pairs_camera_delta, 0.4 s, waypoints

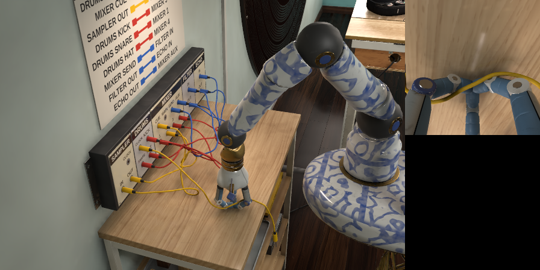R 89 204 1291, 5 82 57, -81 -30 51, 0, tips 0 -7 134, 5 3 136, -6 4 135. Base. Camera 896, -5 -83 -56

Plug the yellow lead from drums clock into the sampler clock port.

position x=+1 y=-3 z=-2 rotation rx=+0.1 ry=+0.8 rz=+0.6 thumb thumb_x=+0 thumb_y=+7 thumb_z=-5 index index_x=-11 index_y=-6 index_z=-8 middle middle_x=+10 middle_y=-6 middle_z=-7 | base forward=+0 left=+0 turn_left=+0.0
